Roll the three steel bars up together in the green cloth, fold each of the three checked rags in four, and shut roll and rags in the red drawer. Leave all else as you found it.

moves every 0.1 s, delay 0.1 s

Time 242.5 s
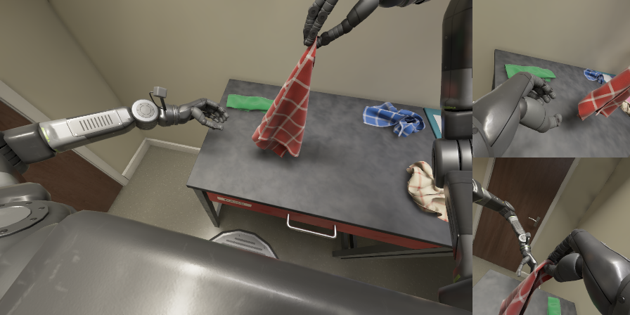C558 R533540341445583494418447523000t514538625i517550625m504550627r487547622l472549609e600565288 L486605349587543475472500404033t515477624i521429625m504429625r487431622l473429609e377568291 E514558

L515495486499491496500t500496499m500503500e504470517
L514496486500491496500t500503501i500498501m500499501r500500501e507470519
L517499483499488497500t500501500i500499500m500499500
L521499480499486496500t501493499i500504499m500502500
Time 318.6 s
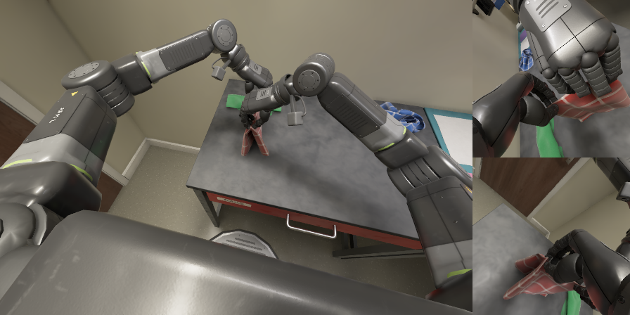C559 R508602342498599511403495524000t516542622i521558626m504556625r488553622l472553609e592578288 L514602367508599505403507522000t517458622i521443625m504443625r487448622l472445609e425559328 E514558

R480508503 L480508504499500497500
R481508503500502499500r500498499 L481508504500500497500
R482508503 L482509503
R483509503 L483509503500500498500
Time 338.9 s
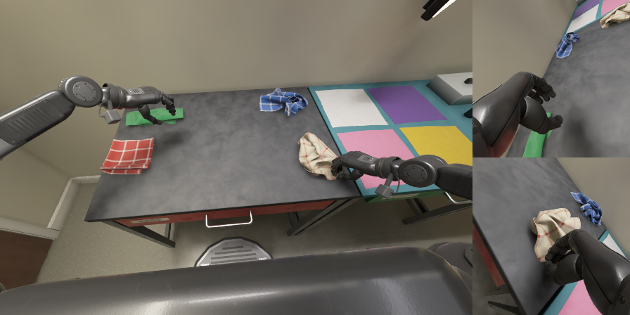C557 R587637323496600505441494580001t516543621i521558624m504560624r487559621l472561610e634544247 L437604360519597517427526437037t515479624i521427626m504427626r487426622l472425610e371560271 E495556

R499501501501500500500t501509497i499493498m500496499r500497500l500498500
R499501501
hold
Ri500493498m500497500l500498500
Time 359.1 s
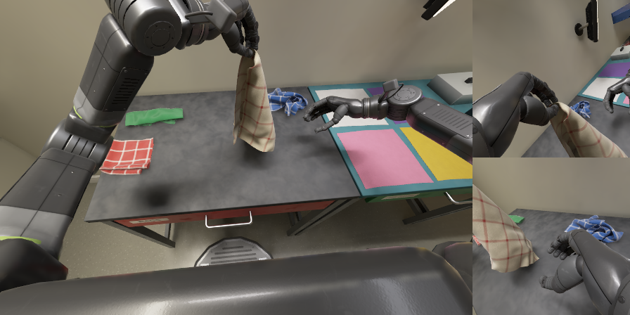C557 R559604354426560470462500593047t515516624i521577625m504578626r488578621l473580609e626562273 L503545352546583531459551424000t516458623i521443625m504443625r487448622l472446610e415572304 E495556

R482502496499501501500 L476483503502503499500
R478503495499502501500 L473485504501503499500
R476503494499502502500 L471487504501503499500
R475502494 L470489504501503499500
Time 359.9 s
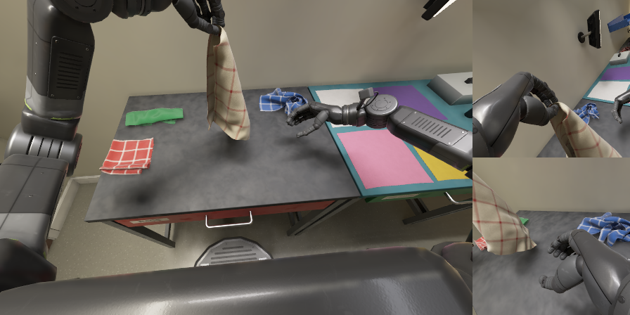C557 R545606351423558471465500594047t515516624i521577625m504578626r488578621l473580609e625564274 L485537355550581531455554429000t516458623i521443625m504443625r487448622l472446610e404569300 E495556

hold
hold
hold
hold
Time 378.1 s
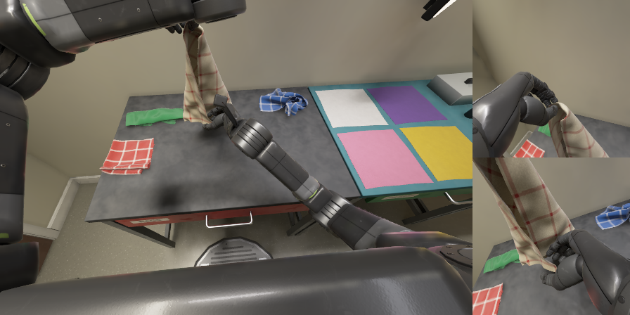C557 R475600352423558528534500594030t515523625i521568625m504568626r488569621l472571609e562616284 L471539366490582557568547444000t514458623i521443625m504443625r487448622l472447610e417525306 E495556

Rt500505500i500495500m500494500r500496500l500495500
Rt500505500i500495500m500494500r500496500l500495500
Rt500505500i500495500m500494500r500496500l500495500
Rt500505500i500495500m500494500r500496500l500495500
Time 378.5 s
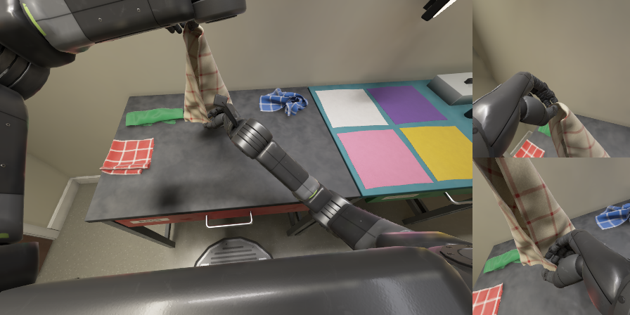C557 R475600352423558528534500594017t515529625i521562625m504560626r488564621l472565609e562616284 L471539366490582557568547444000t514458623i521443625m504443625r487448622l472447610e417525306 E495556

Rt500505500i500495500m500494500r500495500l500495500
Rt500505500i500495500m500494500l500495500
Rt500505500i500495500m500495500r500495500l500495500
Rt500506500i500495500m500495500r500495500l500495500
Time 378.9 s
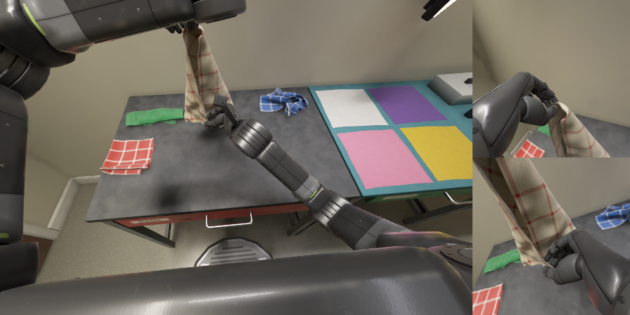C557 R475600352423558528534500594005t515535625i521556626m504553626r488558621l472559609e562616284 L471539366490582557568547444000t514458623i521443625m504443625r487448622l472447610e417525306 E495556

Rt500506500i500495500m500494500r500495500l501495500
Rt500506499i500494499r500495500l501494500
Rt500507499i500494498r500495500l500494500
Rt500508499i499494498r500495500l500496500
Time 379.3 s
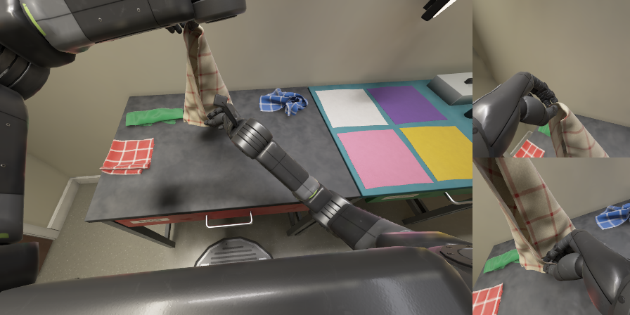C557 R475600352423558528534500594000t515539625i522553626m503548627r488552622l472552609e562616284 L471539366490582557568547444000t514458623i521443625m504443625r487448622l472447610e417525306 E495556

Rt500507498i499496499m501497498r500495500
Rt501513495i498493497m501496497
Rt502518493i498489496m501494496
hold
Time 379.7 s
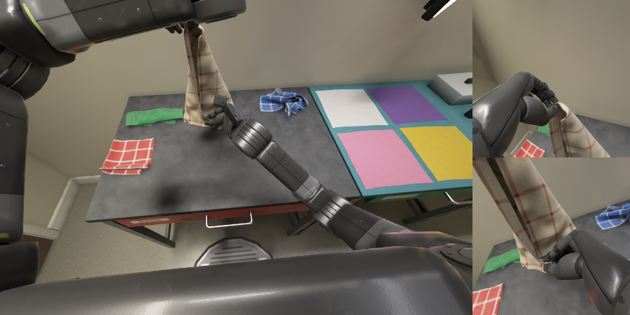C557 R475600352423558528534500594000t515540625i521552626m504548626r488547622l472549609e562616284 L471539366490582557568547444000t514458623i521443625m504443625r487448622l472447610e417525306 E495556

hold
hold
Ri500490496
hold
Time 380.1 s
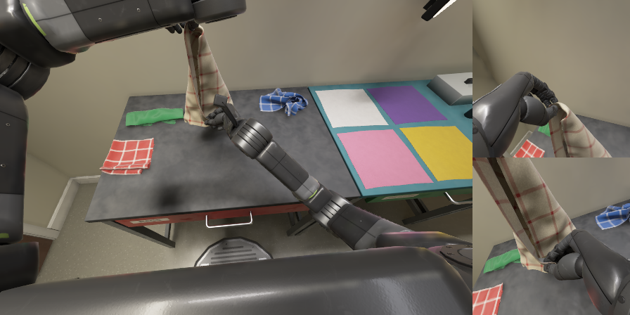C557 R475600352423558528534500594000t514540625i520552626m504548626r488547622l472549609e562616284 L471539366490582557568547444000t514458623i521443625m504443625r487448622l472447610e417525306 E495556

hold
hold
hold
hold
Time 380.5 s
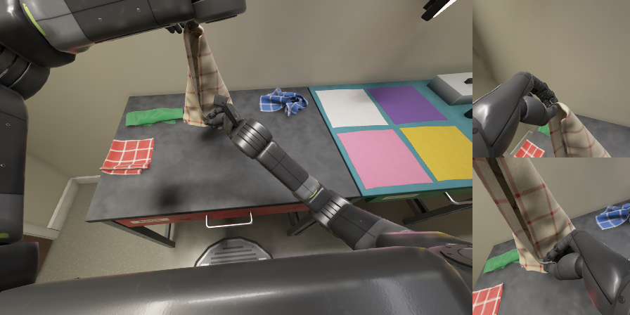C557 R475600352423558528534500594000t515540625i522552626m504547626r488547622l472549609e562616284 L471539366490582557568547444000t514458623i521443625m504443625r487448622l472447610e417525306 E495556

hold
hold
hold
R501498500501500500500 L499499498
R507492501502499499500 L491499498500502499500e488497495
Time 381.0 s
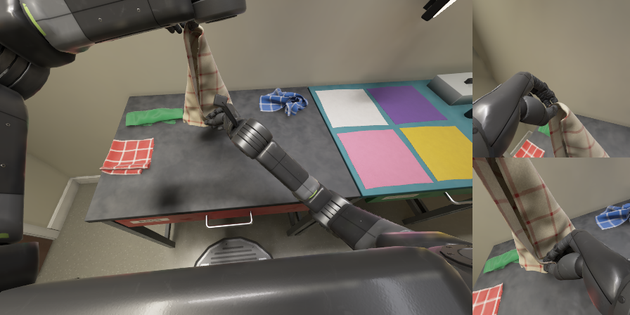C557 R475600352423558528534500594000t515540625i522552626m504547626r488547622l472549609e562616284 L471539366490582557568547444000t514458623i521443625m504443625r487448622l472447610e417525306 E495556

R515484504502498497500 L481500497500504498500e474498490
R524474506503497495500 L470501497500507496500e459503484
R527467508504496493500 L463503496500509495500e453509480
R528465509505495492500 L461506496499510495500
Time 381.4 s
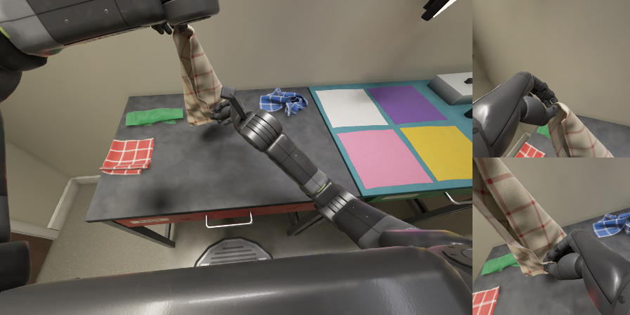C557 R482593354425560528531496595000t515540625i522552626m504547626r488547622l472549609e565614287 L463539366497582557566545440000t514458623i521443625m504443625r487448622l472447610e409525303 E495556

R525464509505495492500 L463507495499510495500
R523466508505495492500 L466510496499510495500
R521466507505495492500 L469512496500510495500
R517467507505495492500 L473513496500510496500
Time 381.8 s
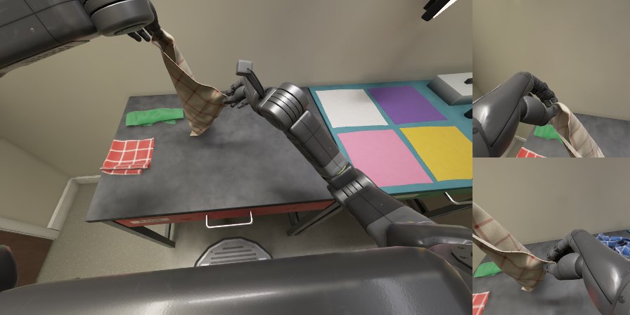C557 R491581357430566527524486596000t515540625i522552626m504547626r488547622l472549609e573605294 L450543365509582556560540431000t514458623i521443625m504444625r487448622l472447610e391531294 E495556

R514468507505495492500e511474520 L478514495500510496500
R511468507505495492500e509474520 L482515495499510495500
R508469506505496492500e506474519 L487517495499510495500
R504469505505496492500 L491516495499510494500
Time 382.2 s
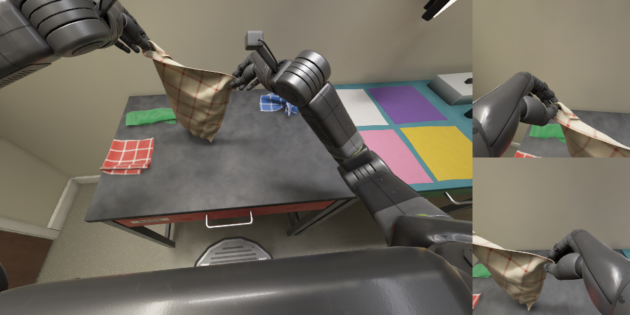C557 R496569360436572527516478596000t515540625i522552626m504547626r488547622l472549609e578596302 L442549363521582553553536423000t514459623i521443625m504444625r487448622l472447610e379538283 E495556

R501469504505496491500 L495518495499511492500
R498470504505497490500 L497522495499511490500e483513475
R495471503505497489500 L498526495499511488500
R491472503505498488500 L500531495498511487500
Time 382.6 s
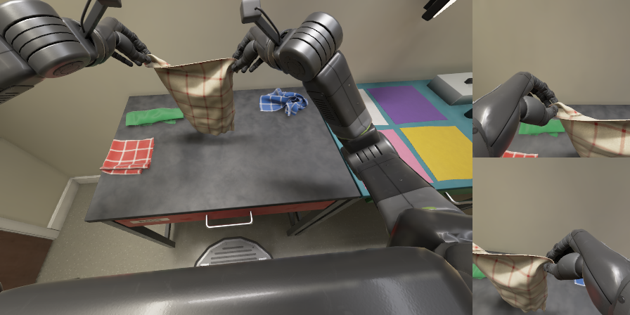C557 R497558362443577529508470595000t515540625i522552626m504547626r488547622l472549609e577586309 L441557362537579548545530416000t515459623i521443625m504444625r487448622l472447610e372544274 E495556

R488472503506497488500 L501534495498511487500
R485472503506498488500 L503538495498512487500
R483473503506498489500 L505540495498511487500
R481475502505498489500 L507540495498511488500
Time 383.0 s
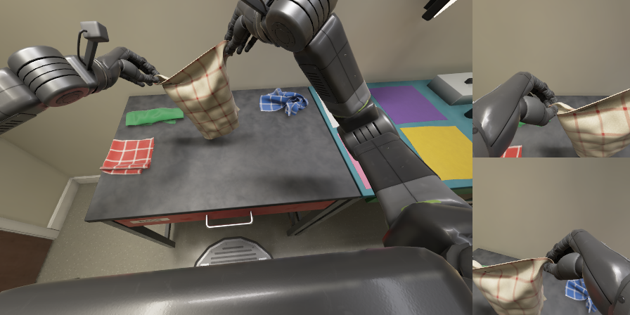C557 R492549364455583533500463593000t515541625i522552626m504547626r488547622l472549609e572575316 L442570360557573539536521409000t515459623i521443625m504444625r487448622l472447610e367550265 E495556

R481478501505498490500 L509537495499509489500
R484483500504498492500 L509529496499507491500
R488487500503499495500 L508522497499505494500
R494492500 L505512498500503497500t501492497
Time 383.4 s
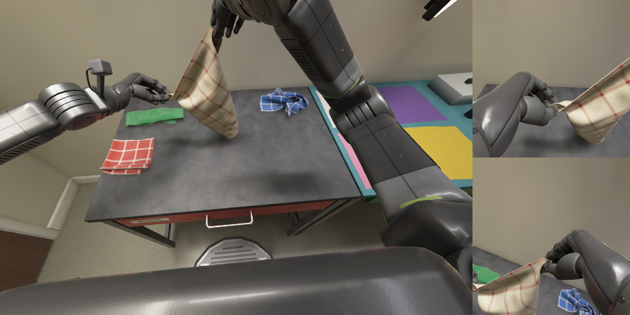C557 R485542365465586537493458591000t515541625i522552626m504547626r488547622l472549609e564564320 L446583358570564531528515405000t515459623i521443625m504444625r487448622l472447610e367557261 E495556

R499495499501500499500 L503506498500502499500m500503499
R502497499 L501501499
hold
hold
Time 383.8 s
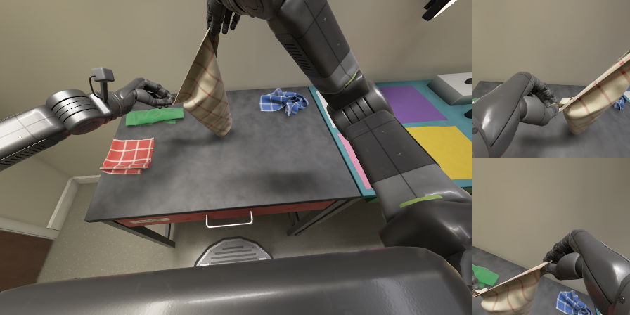C557 R484541365466586538492457590000t515541625i522552626m504547626r488547622l472549609e562562321 L446585358572563529526514405000t516459623i521443625m504444625r487448622l472447610e367558261 E495556

hold
hold
hold
Lt500494498i500505498m500501499r500499500l500499500
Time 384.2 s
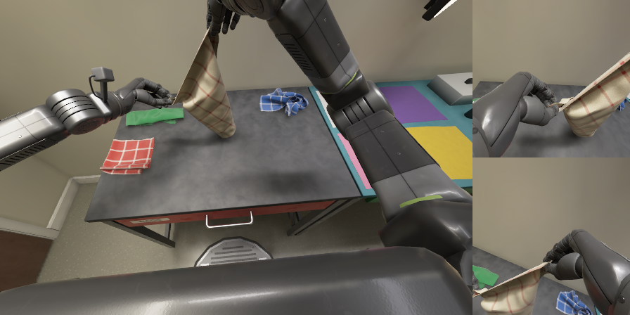C557 R484540365466586538492457590000t515541625i522552626m504547626r488547622l472549609e562562321 L446585358572563529526514405000t517459623i521443625m504444625r487448622l472447610e367558261 E495556

Lt499505500i500496500m500493500r500491501l499492501
Lt498520502i500483501m500483501r500479501l499481501
Lt498528502i500478501m500479501r500476500l499475500
Lt498525501i500482500m500485500r501483499l501480499
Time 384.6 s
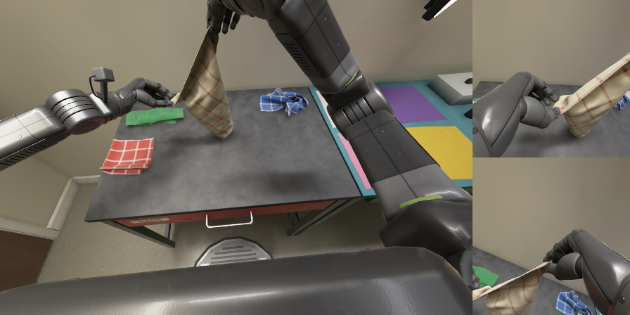C557 R484540365466586538492457590000t515541625i522552626m504547626r488547622l472549609e562562321 L446585358572563529526514405020t516469624i521433626m504434625r487435623l471434611e367558261 E495556

Lt500513500m500490500r500490499l501488498
Lr500494499l501495499
hold
hold
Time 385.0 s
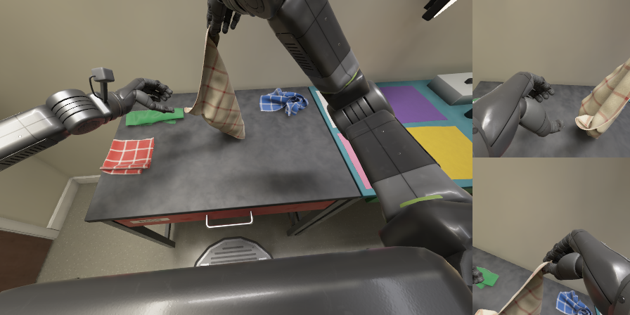C557 R484540365466586538492457590000t515541625i522552626m504547626r488547622l472549609e562562321 L446585358572563529526514405052t515487625i521420625m504420626r487420622l472418609e367558261 E495556

hold
hold
hold
hold
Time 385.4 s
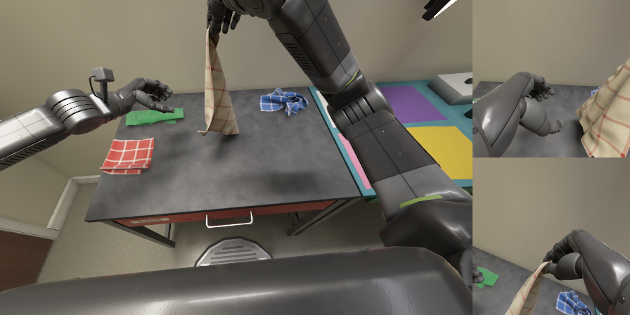C557 R484540365466586538492457590000t515541625i522552626m504547626r488547622l472549609e562562321 L446585358572563529526514405052t515487625i521420625m504420626r487419621l472417609e367558261 E495556

hold
L503498499
L504498500
hold
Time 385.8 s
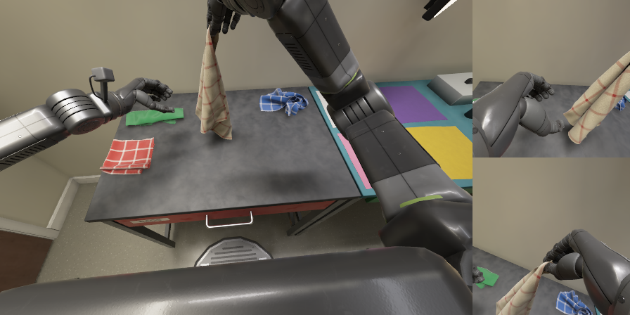C557 R484540365466586538492457590000t515541625i522552626m504547626r488547622l472549609e562562321 L447585358572563529526514405052t515487625i521420625m504420626r487419621l472417609e367558261 E495556

hold
hold
hold
hold
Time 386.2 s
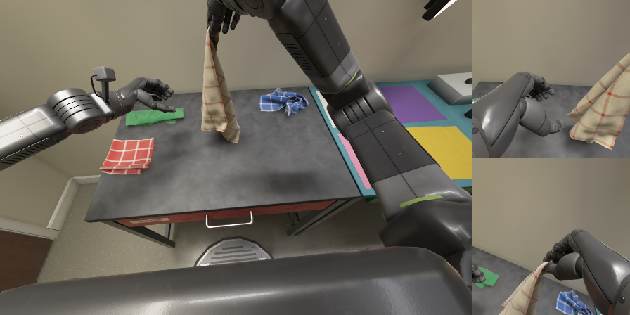C557 R484540365466586538492457590000t515541625i522552626m504547626r488547622l472549609e562562321 L447585358572563529526514405052t515487625i521420625m504420626r487419621l472417609e367558262 E495556

hold
L497498497500500499500e498495496
L492497495500500498500
L486496493499500497500
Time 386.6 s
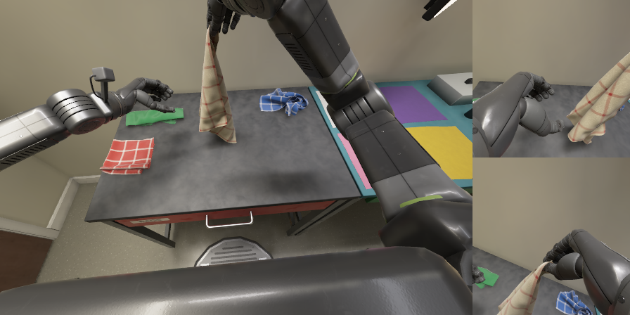C557 R484541365466586538492457590000t515541625i522552626m504547626r488547622l472549609e562562321 L446585358572563529526514405052t515487625i521420625m504420626r487419621l472417609e367558261 E495556

L483496491499500496500
L482495491499500495500
L482495491499501495500
L486496493499501496500
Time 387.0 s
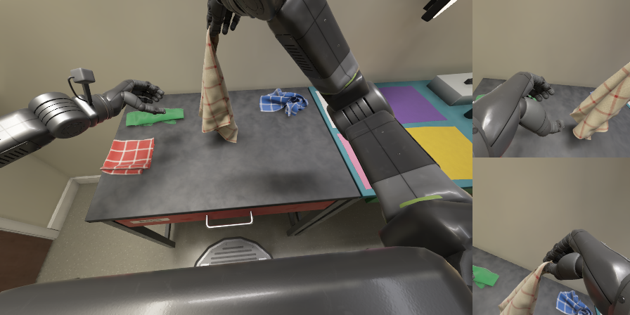C557 R484541365466586538492457590000t515541625i522552626m504547626r488547622l472549609e562563321 L440584355576559528527511404052t515487625i521420625m504420626r487419621l472417609e364555255 E495556

L490496495499500497500
hold
L499498498
hold
